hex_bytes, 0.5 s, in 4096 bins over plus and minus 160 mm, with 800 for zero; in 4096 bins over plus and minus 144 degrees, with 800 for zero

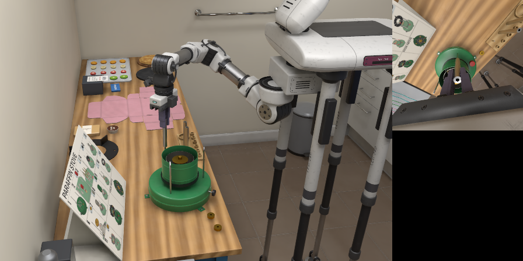R -105 722 1366, 0 100 0, 50 0 86, 14. Base. Camera 1768, 1 48 88, 100 -1 0

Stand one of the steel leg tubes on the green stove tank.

7FA7FDB98800800800FFF800800800
